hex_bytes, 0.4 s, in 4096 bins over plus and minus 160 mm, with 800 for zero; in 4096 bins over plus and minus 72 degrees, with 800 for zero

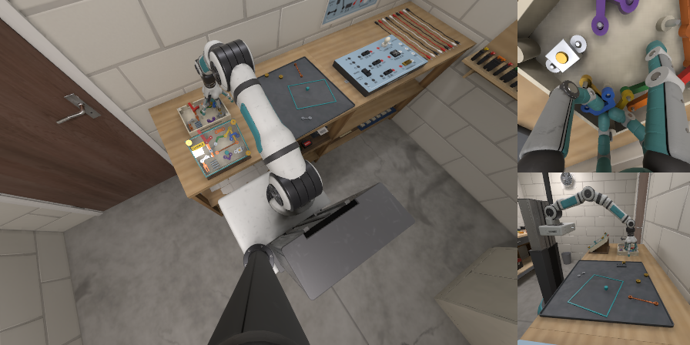R -249 799 746, -4 99 10, -50 -11 86, 14, tips 0 -13 130, 94 -31 143, 8 13 132, -9 13 132, -89 -29 145. Base. Camera 825, 0 93 36, 100 0 0

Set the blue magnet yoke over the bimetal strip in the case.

80180077D800800800E318007F1809800800800800800800800800800800800800800800800
